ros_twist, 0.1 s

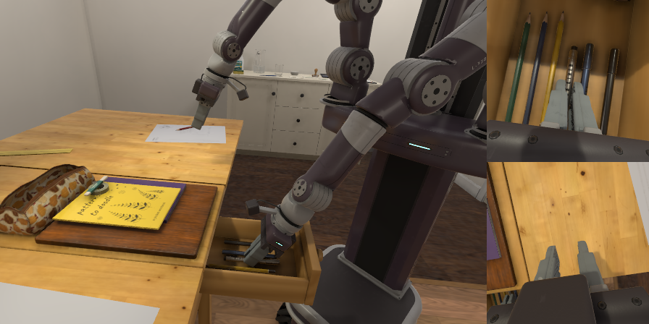R 430 -418 262, 25 -27 -93, -70 -71 2, 28. L 483 -106 17, 36 -35 -86, -70 -71 0, 10. Camera 821 219 492, -61 -67 -43, -76 65 6

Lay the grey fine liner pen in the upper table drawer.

right_twist: {linear: {x: 0.000, y: 0.000, z: 0.000}, angular: {x: 0.00, y: 0.00, z: 0.00}}
right_gripper: {position: 0.028}
left_twist: {linear: {x: -0.003, y: 0.006, z: -0.004}, angular: {x: -0.03, y: 0.02, z: 0.04}}
left_gripper: {position: 0.020}
